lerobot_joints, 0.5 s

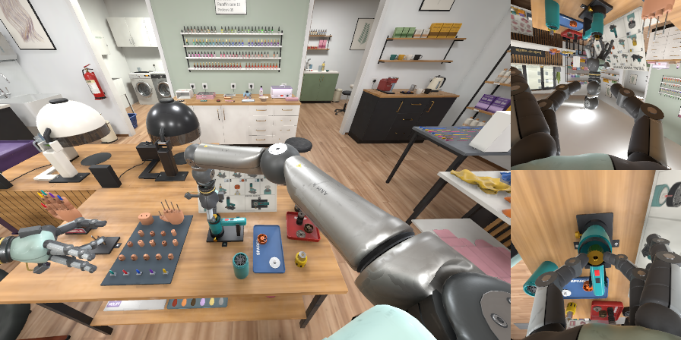R joints 90 4 -105 51 -79 9 160, 644 -60 137, -1 -1 -100, 93 -36 0, 20, tips 0 -20 144, 23 78 145, 0 17 146, -23 86 142. L joints 81 71 -92 88 -30 55 -38, 584 266 294, 16 -93 -34, 98 17 0, 44, tips 0 31 145, 23 -101 131, 0 -30 147, -23 -101 131. Torso joints 771. Base. Head -24 36. Camera 136 -32 733, 74 -32 -59, -40 -92 0
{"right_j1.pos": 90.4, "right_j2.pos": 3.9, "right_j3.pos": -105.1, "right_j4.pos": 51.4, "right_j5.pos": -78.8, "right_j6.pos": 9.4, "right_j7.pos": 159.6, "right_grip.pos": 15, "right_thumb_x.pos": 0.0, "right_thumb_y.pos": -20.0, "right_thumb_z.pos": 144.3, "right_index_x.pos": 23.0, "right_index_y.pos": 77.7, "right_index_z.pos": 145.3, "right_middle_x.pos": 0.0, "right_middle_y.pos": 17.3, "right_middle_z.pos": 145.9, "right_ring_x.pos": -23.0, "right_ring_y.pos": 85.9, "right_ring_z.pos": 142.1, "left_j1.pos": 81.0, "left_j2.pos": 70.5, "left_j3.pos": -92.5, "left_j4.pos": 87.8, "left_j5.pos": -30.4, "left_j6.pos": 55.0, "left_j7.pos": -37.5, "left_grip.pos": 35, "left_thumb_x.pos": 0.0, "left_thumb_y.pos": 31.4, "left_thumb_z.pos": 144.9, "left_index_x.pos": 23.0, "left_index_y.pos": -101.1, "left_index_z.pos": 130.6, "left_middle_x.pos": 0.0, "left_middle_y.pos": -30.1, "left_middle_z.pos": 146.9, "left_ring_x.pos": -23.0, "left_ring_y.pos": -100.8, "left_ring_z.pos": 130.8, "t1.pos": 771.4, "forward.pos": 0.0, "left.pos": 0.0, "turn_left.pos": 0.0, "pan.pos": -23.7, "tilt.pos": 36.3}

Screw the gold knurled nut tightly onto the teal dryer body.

{"right_j1.pos": 92.4, "right_j2.pos": 3.3, "right_j3.pos": -110.2, "right_j4.pos": 52.8, "right_j5.pos": -75.9, "right_j6.pos": 13.5, "right_j7.pos": 157.4, "right_grip.pos": 19, "right_thumb_x.pos": 0.0, "right_thumb_y.pos": -22.0, "right_thumb_z.pos": 144.5, "right_index_x.pos": 23.0, "right_index_y.pos": 77.6, "right_index_z.pos": 145.4, "right_middle_x.pos": 0.0, "right_middle_y.pos": 19.8, "right_middle_z.pos": 146.3, "right_ring_x.pos": -23.0, "right_ring_y.pos": 86.8, "right_ring_z.pos": 142.1, "left_j1.pos": 81.4, "left_j2.pos": 70.5, "left_j3.pos": -93.2, "left_j4.pos": 87.8, "left_j5.pos": -29.8, "left_j6.pos": 55.1, "left_j7.pos": -37.3, "left_grip.pos": 35, "left_thumb_x.pos": 0.0, "left_thumb_y.pos": 31.4, "left_thumb_z.pos": 145.0, "left_index_x.pos": 23.0, "left_index_y.pos": -103.3, "left_index_z.pos": 128.4, "left_middle_x.pos": 0.0, "left_middle_y.pos": -30.0, "left_middle_z.pos": 147.0, "left_ring_x.pos": -23.0, "left_ring_y.pos": -103.1, "left_ring_z.pos": 128.6, "t1.pos": 772.2, "forward.pos": -0.1, "left.pos": -0.1, "turn_left.pos": 0.0, "pan.pos": -23.5, "tilt.pos": 36.3}
